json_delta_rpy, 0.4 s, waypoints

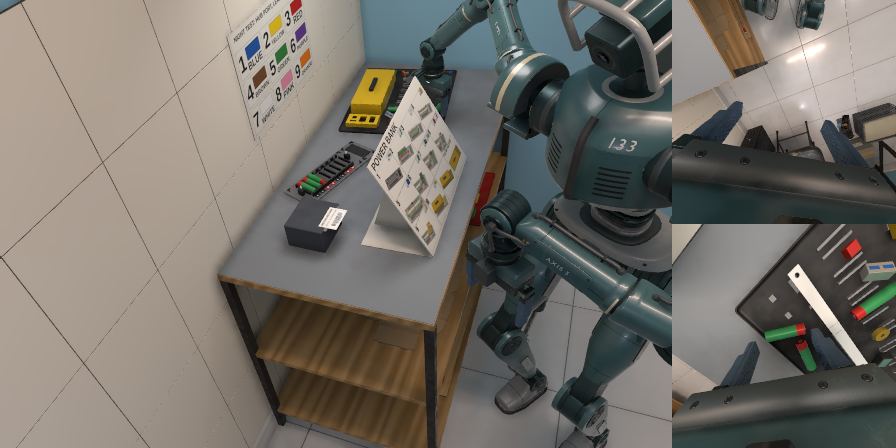R -91 -699 59, 0 -1 -100, 20 -98 1, 73. L 411 67 223, 0 0 -100, 0 100 0, 110. Base. Camera 923 505 1044, -33 -66 -68, -83 54 -13

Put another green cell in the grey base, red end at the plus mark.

{"right": {"position": {"x": -2.2, "y": -2.2, "z": -31.0}, "rotation": {"roll": 0.0, "pitch": 0.1, "yaw": 0.3}}, "left": {"position": {"x": 0.0, "y": 0.1, "z": -0.5}}, "base": {"forward": -0.2, "left": -0.1, "turn_left": 0.0}}
